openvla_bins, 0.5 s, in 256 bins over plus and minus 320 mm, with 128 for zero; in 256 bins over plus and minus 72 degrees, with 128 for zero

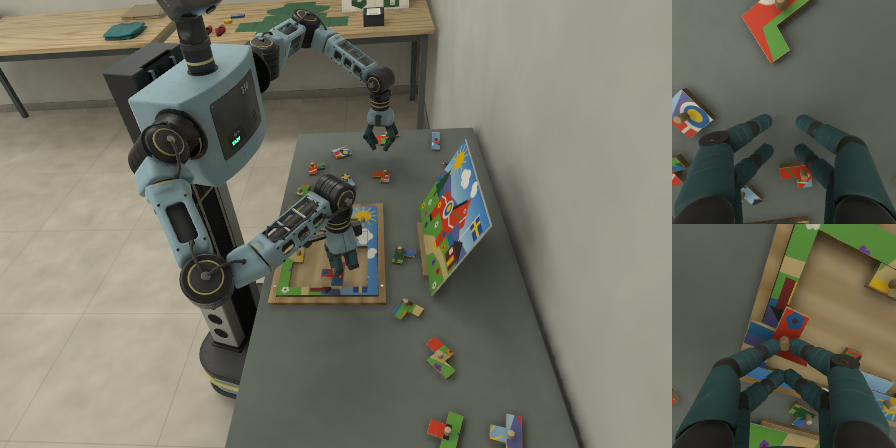R 16 102 1060, 8 75 66, -32 -61 73, 6, tips 18 -10 130, 19 12 131, -19 6 128, -19 -6 129. L 150 -268 1478, 7 75 66, 96 13 -25, 24, tips 19 20 131, 19 -20 131, -19 -19 131, -19 20 131. Base. Camera 855, -8 -74 -67

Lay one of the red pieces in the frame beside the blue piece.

121 115 154 127 125 125 0 128 128 128 128 128 128 128 128 128 128 128 128 140 108 154 123 87 91 54 128 128 128 128 128 128 128 128 128 128 128 128 128 128 128
